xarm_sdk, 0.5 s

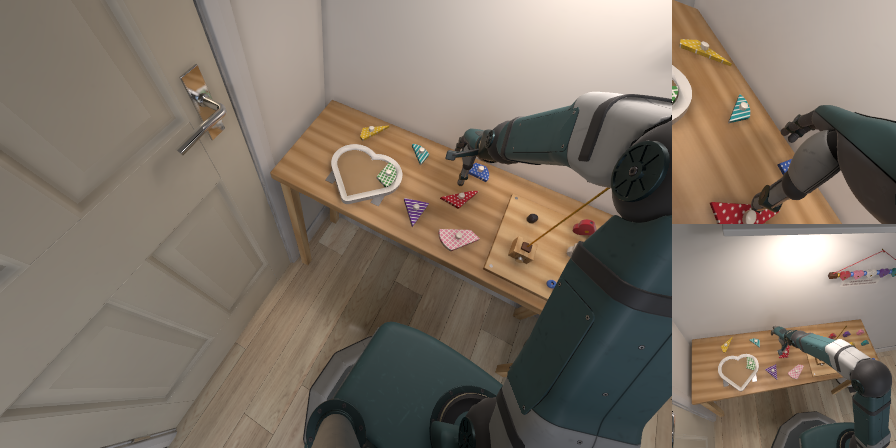R 576 249 74, 2 -1 -100, 90 43 1, 88, tips 15 -4 124, 24 98 126, 7 98 126. Camera -9 211 689, 37 28 -89, 59 -80 0
arm.set_servo_cartesian([576.5, 248.9, 73.8, 179.3, 0.8, 115.3])
arm.set_gripper_position(775)
arm.move_thumb(14.9, -4.5, 124.4)
arm.move_index(24.0, 98.4, 125.6)
arm.move_middle(6.5, 97.9, 125.6)

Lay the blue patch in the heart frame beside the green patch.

arm.set_servo_cartesian([609.6, 199.1, 59.4, 179.0, -0.1, 108.7])
arm.set_gripper_position(772)
arm.move_thumb(15.0, -4.3, 124.5)
arm.move_index(23.9, 98.3, 125.7)
arm.move_middle(6.5, 98.1, 125.6)
